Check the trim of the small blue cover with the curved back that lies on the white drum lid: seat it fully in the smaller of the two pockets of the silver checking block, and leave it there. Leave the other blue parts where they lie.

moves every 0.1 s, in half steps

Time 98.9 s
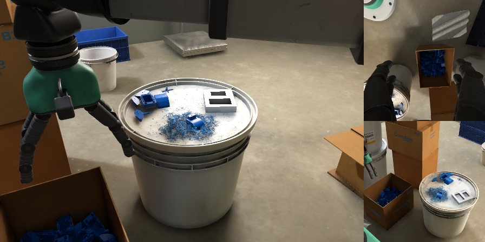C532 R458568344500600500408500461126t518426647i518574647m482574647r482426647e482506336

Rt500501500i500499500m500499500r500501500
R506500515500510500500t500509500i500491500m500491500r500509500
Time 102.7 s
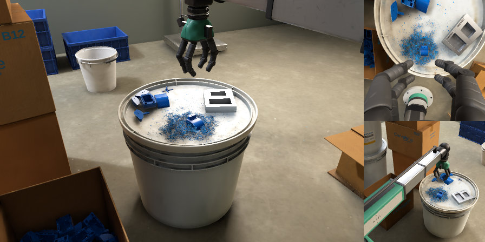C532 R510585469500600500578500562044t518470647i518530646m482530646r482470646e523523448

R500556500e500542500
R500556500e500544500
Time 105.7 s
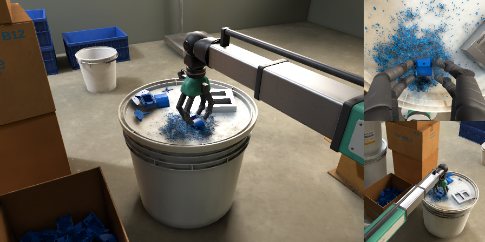C532 R509627470500600500580500560044t518470647i518530646m482530646r482470646e522565449

hold
hold
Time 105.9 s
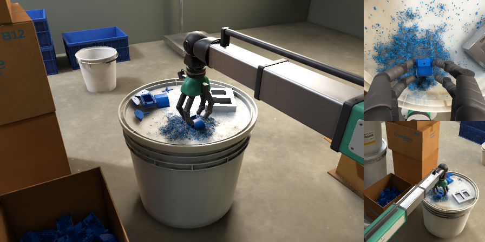C532 R509627470500600500580500560044t518470647i518530646m482530646r482470646e522565449

hold
hold
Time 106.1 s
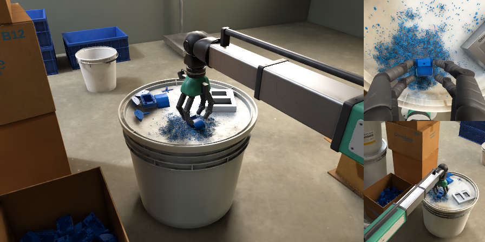C532 R509627470500600500580500560044t518470647i518530646m482530646r482470646e522565449

hold
hold
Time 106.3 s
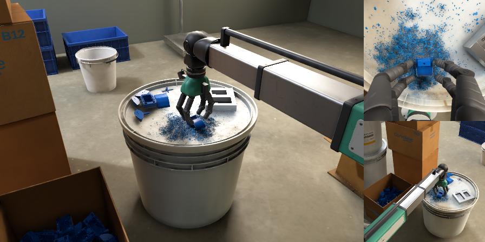C532 R509627470500600500580500560044t518470647i518530646m482530646r482470646e522565449

hold
hold
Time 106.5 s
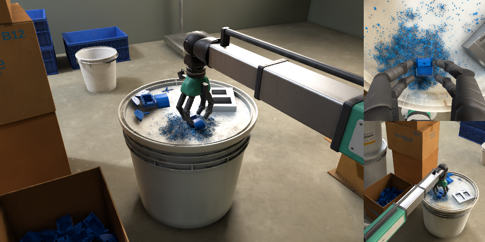C532 R509627470500600500580500560044t518470647i518530646m482530646r482470646e522565449

hold
Rt500501500
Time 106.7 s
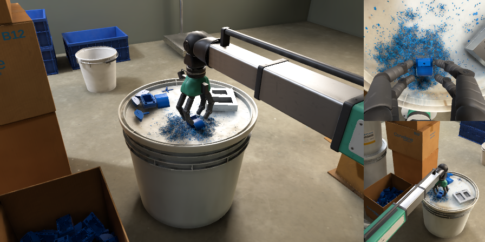C532 R509627470500600500580500560044t518470647i518530646m482530646r482470646e522565449

Rt500510500i500491500m500491500r500509500
Rt500512500i500488500m500488500r500512500
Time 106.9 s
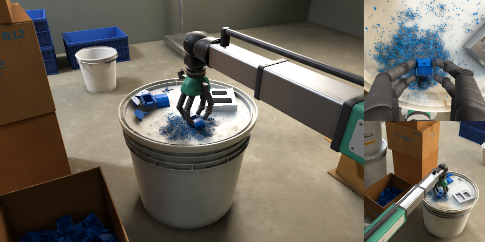C532 R509627470500600500580500560034t518476647i518526646m482526646r482474646e522565449

Rt500513500i500488500m500488500r500512500
Rt500506500i500489500m500489500r500511500
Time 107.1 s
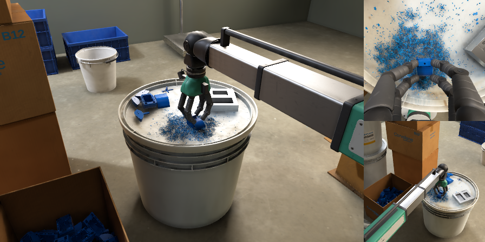C532 R509627470500600500580500560023t518482647i518520647m482518646r482482647e522565449

Rt500500499i500501500m500495500r500505500
Ri500501499m500495500r500505500
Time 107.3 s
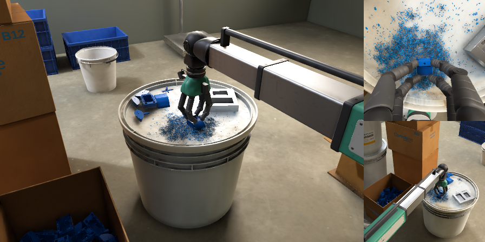C532 R509627470500600500580500560024t518481647i518521647m482514647r482486647e522565449

Rt500509497i500489496m500493497r500507497
Rt500518494i500476491m500482491r500518491
